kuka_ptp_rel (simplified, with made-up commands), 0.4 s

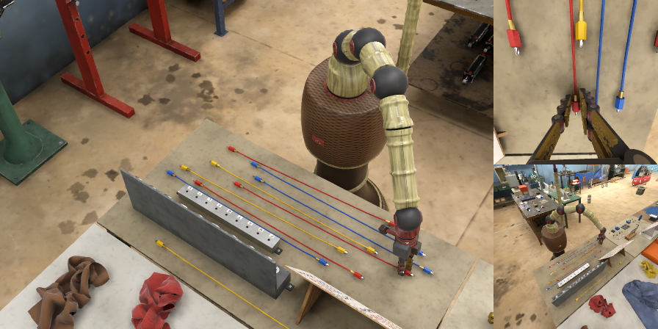R joints -52 50 23 65 7 39 -52, 466 590 22, -2 10 -99, -99 -15 1, 17. Torso joints 277. Base. Camera 1509 977 1792, -44 -48 -76, -69 72 -6

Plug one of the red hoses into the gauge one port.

PTP_REL {A1 0.33, A2 -5.54, A3 0.13, A4 3.86, A5 -0.91, A6 0.94, A7 8.07}
GRIP(0.3)
